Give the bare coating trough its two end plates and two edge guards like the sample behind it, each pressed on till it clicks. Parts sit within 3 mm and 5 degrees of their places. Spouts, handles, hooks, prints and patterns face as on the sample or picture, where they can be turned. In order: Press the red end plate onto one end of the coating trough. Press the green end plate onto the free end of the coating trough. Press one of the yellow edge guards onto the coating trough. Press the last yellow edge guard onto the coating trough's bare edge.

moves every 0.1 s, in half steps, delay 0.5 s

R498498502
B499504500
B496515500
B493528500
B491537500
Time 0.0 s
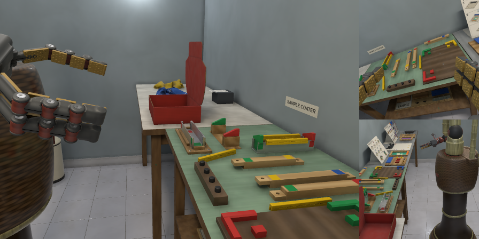C516 R474519338591529530519535409132e408395326

R490492508 B491538500
B493531500
B496518500
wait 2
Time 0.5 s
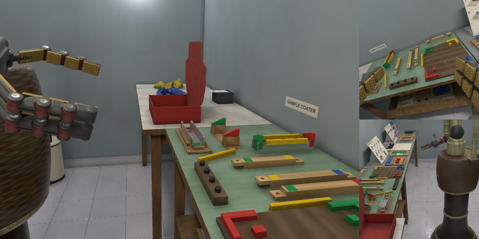C516 R470520342591529531519536409132e403395330

hold
hold
hold
hold
hold
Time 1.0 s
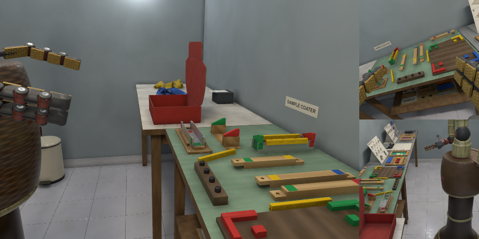C516 R459519352591529530519535408132e394395339

hold
hold
hold
R506502520497500503460
R516508540494500507460
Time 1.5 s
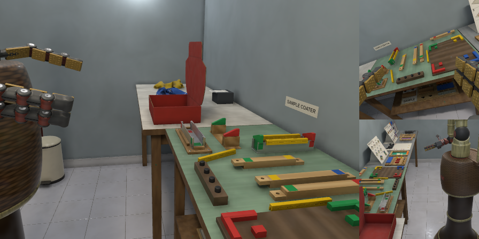C516 R460519352591529530519535409132e394395339

R529514564490500516460
R538520580487500524500
R542524589484500527460
R540524587483500529460
R537522584485498530460
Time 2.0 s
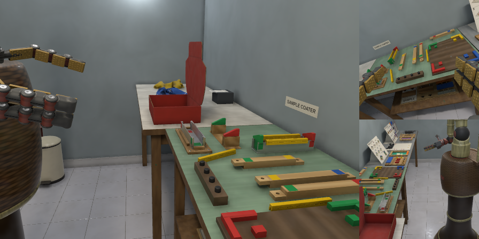C516 R461520354590531530519535408132e394395340

R535520582485496530460
R534520579485496530460
R535520582486496528460
R536522586486496528460
R541522591486496526463
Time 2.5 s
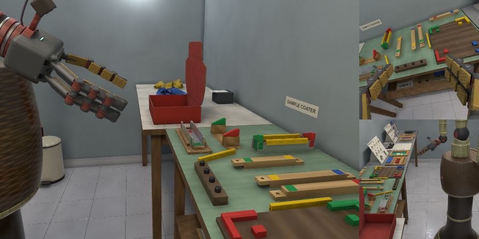C516 R471526374581554524512526404098e407386361

R544524596487494524500
R544524600487494522500
R542522595490494518500
R535518582494494511500
R529514566497496505500
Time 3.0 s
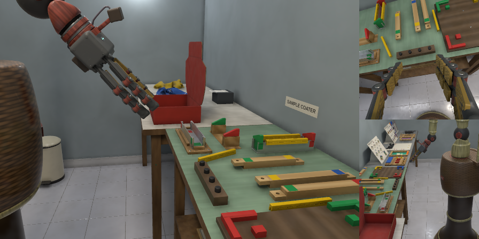C516 R481533396563576518509515402064e414379387

R522510556497496503500
R522508556
R524510559498498498500
R526514559498498498500
R527514555497496495500
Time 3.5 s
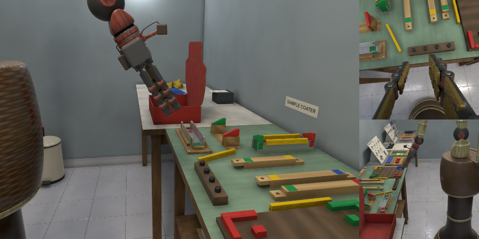C516 R493540420549586512512507401040e420382406

R525512546499498494500e501544515
R520510539501498494500e520518519
R517508534501498494500e526508520
R513508534502498492500e522512519
R513506534502498492500e522512519
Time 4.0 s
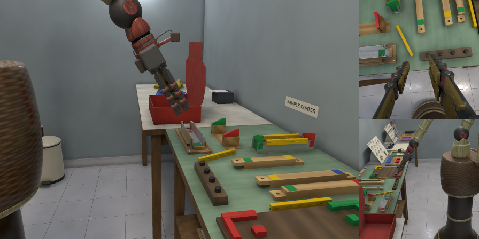C516 R500544436549587511514504401040e402402410

R515508536500498492500e522516521
R517508536500500492500
R517508534502500490500e516522520
R515506532502500490500e520516521
R517506534502498490500e523516524
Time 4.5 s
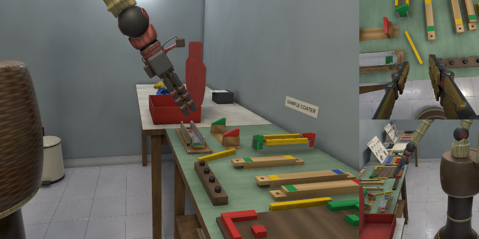C516 R505547446553584511516503401040e404409414

R524512548501500486500
R535516571501500478500e531546546
R540522587502500474500
R544520590504498474500
R535516571502498480500
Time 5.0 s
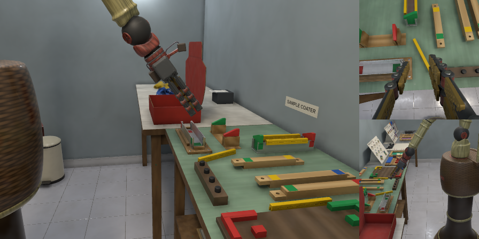C516 R510550456560579511517502401040e408413419

R524508548503498488500
R512502527504500493500
R504498509
hold
hold
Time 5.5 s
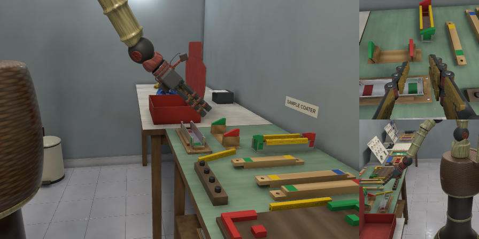C516 R520555476574566513517500402040e414425430

hold
hold
hold
R499494494
hold
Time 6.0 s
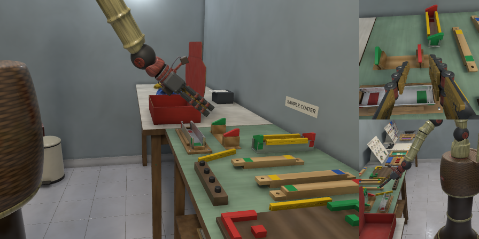C516 R523556482577563514517500402040e416431434

hold
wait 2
R516504501500500500482e524510513
R536514504e543518520
R564526508
R582536510
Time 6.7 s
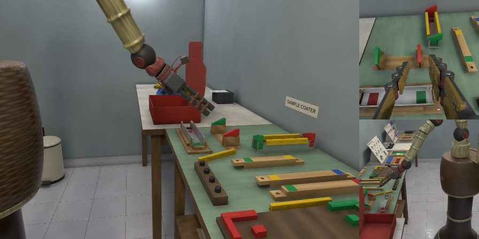C516 R523556481577563514517500402040e416431434

R592538512
R592540512500498500500
R572544510
R544548504
R516540500
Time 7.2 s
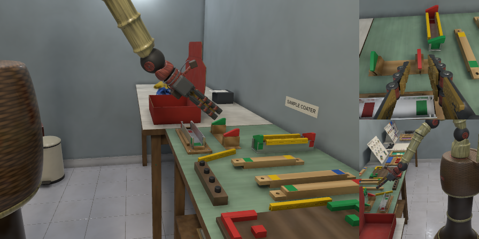C516 R533561483576563513517500402033e423434437

R503526497
R497510497
hold
R498498498
R498500498500500500478
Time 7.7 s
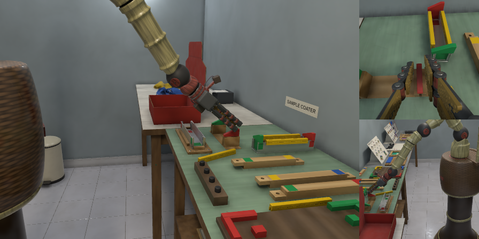C516 R551574486576564513518500402022e437450441

hold
R500496498
hold
hold
hold
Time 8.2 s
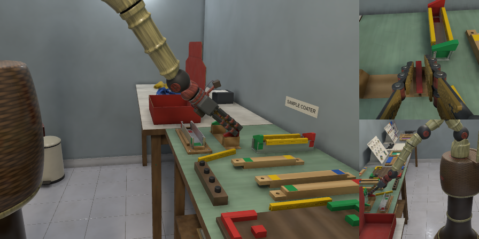C516 R551577486576563514518500402022e438454441

hold
hold
hold
hold
hold
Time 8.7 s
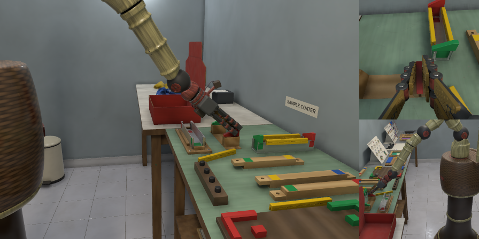C516 R552577486576563514518500402012e438455441

hold
hold
hold
R497496497
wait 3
R498478498
R498456498
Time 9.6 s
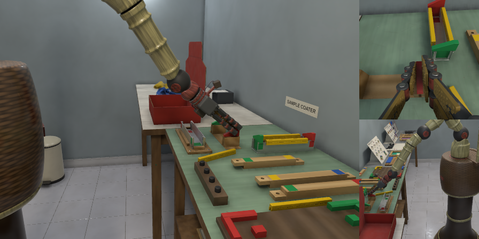C516 R552577486576563514518500402011e438455441

R498426498
R494412501
R478412518
R457428538
R436458558
R423484571
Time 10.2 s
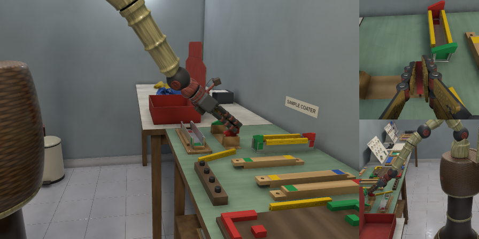C516 R552573486576563514518500402011e437451441

R418500576
R418502574
R419504572
R419508568
R427516564
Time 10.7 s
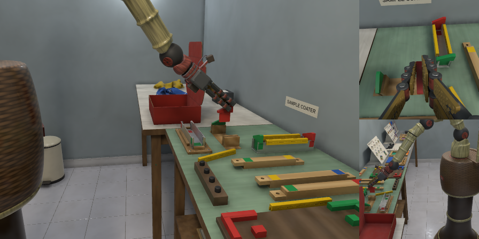C516 R543555493576563514518500402011e431434443

R435522555
R452520541
R470512526
R485504511
hold
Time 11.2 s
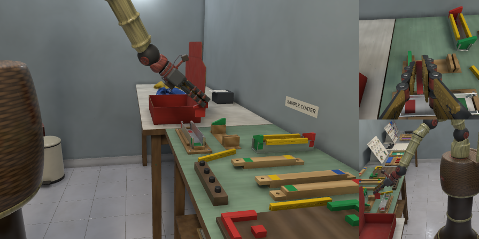C516 R522556513577563513518499402011e421432455

hold
hold
hold
hold
R500500498
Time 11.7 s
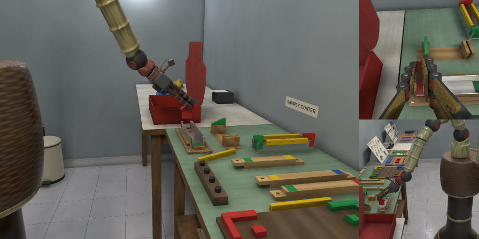C516 R511561523577563513518499402011e417435462

R501504496
R501508496
R501510496
R501510496
R499512496
R498520498
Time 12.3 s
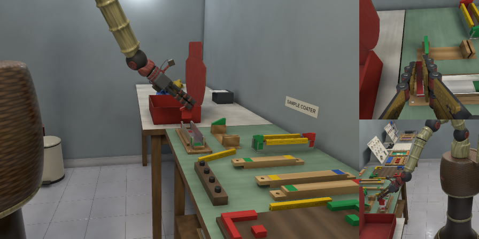C516 R511561523576563514518500402011e417435462

R497526497
R498528498
R499526496
R499520496
R499516496
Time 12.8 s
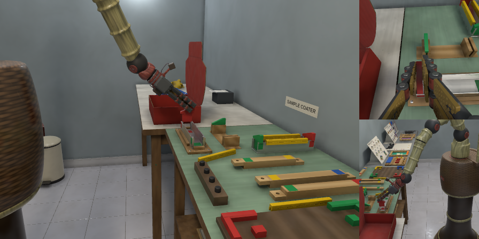C516 R511565523576563514518500402011e418438463

R497518495
R495522495
R495524495
R495522493
R495522493
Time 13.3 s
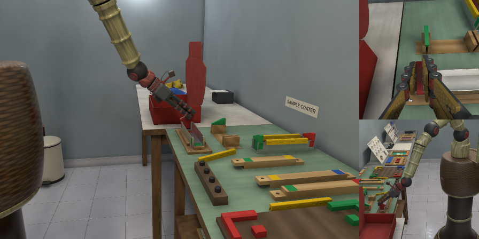C516 R511573523576563514518500402011e419444464

hold
R495520493499500504515
R497510495
R498500498
R498498498
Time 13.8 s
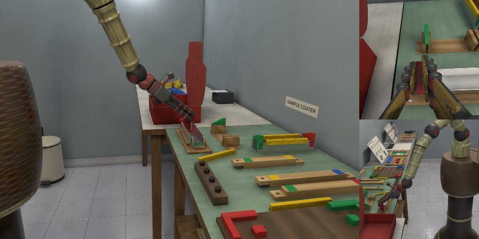C516 R511574523577562514518500402011e419447465

R500488498502500500500
hold
hold
hold
hold
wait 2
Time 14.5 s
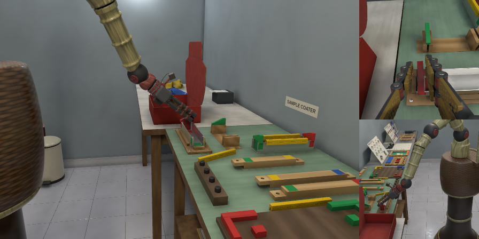C516 R511575524576563514518499402026e419446465

hold
R499476496
R501456496500500500514
R515436497
R534434493
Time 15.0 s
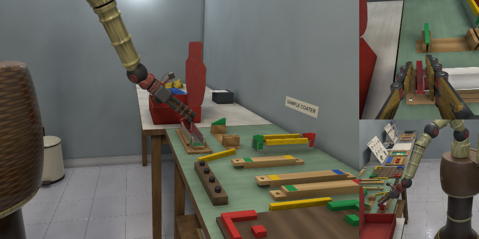C516 R511574523576563514518500402026e419446465

R569456493
R594488492
R600506491
R592504494
R565500492502500498500
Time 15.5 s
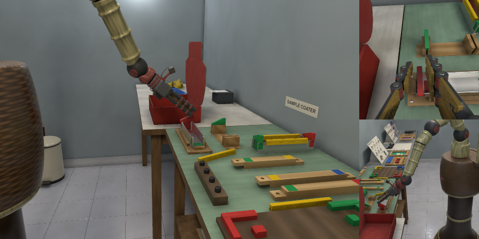C516 R512567523576563514518500402026e418440463

R540496495
R518496494
R505496497
hold
hold
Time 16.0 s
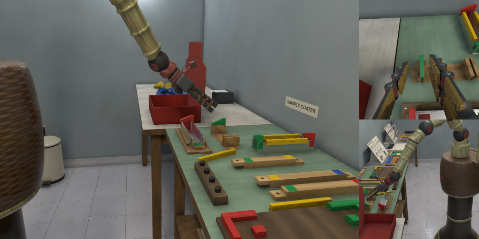C516 R534563522576564513518499402040e430442462

R511512498500500500482
R522528501
R524546501
R518552500
R509546498
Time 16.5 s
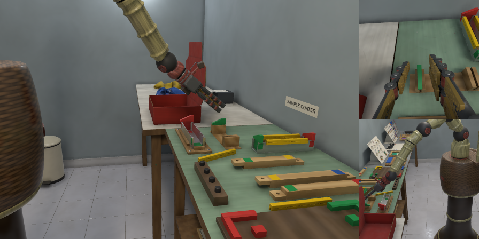C516 R540563522576563514518500402040e433444462

R501530496500498498466
R498510498
hold
hold
hold
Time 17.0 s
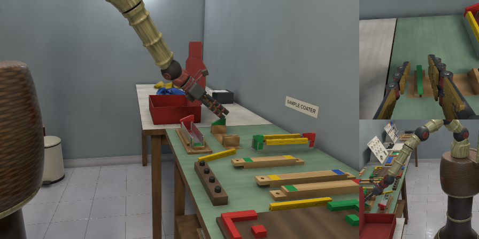C516 R545572523576563513517500402034e437453463

hold
R499496496
hold
R499496494
hold
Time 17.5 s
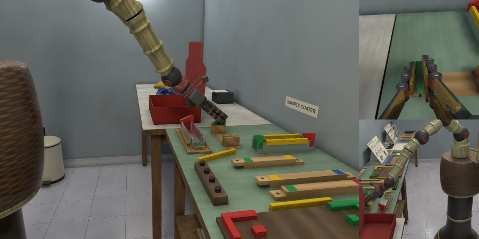C516 R545577523577563514518500402011e437458464

hold
R499478496
R499456496
R499426496
R496410491
R486412470
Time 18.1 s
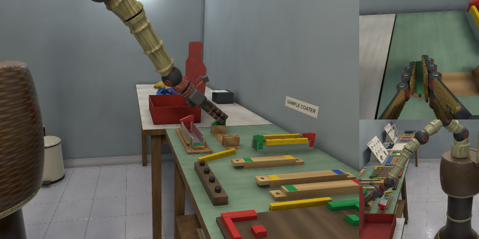C516 R545577523577563514519500402011e437458463

R473428445
R460460422
R453484408
R449502399
R451502399500502500500
